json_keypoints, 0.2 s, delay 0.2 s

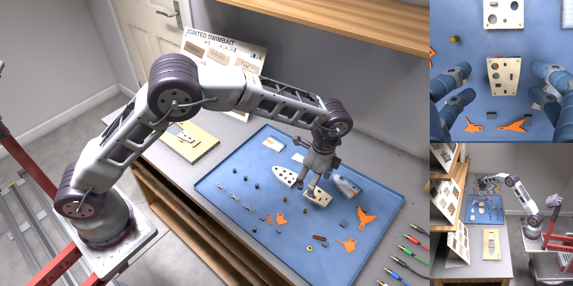R 819 -417 79, -1 1 -100, 100 1 -1, 68, tips 18 -42 146, 18 42 147, -18 42 147, -18 -42 146. Base. Camera 290 -616 806, 44 54 -72, 70 -71 -9
{"arm": {"points": [820.2, -418.7, 199.4, 775.4, -417.7, 79.7, 863.4, -417.0, 79.1], "thumb": [18.4, -42.2, 146.5], "index": [18.4, 41.8, 146.8], "middle": [-18.4, 41.7, 146.6], "ring": [-18.4, -41.8, 146.4]}, "base": [0.0, 0.0, 0.000]}

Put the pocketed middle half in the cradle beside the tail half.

{"arm": {"points": [824.1, -437.8, 170.1, 779.2, -437.5, 50.4, 867.6, -437.6, 49.9], "thumb": [18.4, -42.0, 146.5], "index": [18.4, 41.5, 146.8], "middle": [-18.4, 41.7, 146.7], "ring": [-18.4, -41.3, 146.4]}}
